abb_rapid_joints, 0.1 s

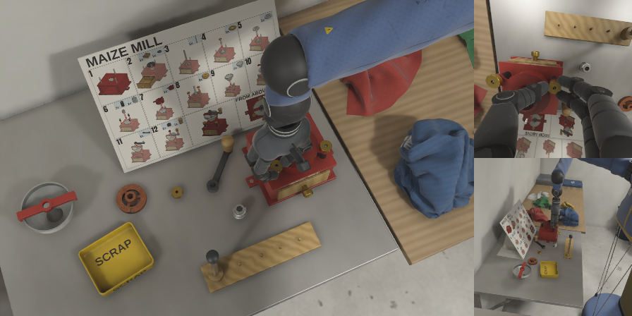R joints 101 45 -115 125 -71 -3 82, 601 -222 141, 0 0 -100, 8 100 0, 13, tips 0 -19 176, 15 17 177, -15 16 178. Torso joints 770. Base. Camera 249 66 1213, 35 -19 -92, -50 -86 -1
MoveAbsJ [101.1,44.8,-115.2,125.0,-71.3,-3.5,82.5], vmax, fine, tool0;
g_MoveTo 13.2;
Set_thumb [0.0,-18.9,176.1];
Set_index [15.2,17.3,177.4];
Set_middle [-15.2,16.4,177.6];
Set_torso [770.2];
Set_base [0.0,0.0,0.0];

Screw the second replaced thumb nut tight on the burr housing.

MoveAbsJ [100.3,44.9,-114.4,125.0,-71.7,-3.9,106.5], vmax, fine, tool0;
g_MoveTo 0.5;
Set_thumb [0.0,-7.0,171.4];
Set_index [15.2,8.9,174.4];
Set_middle [-15.2,7.9,174.7];
Set_torso [772.1];
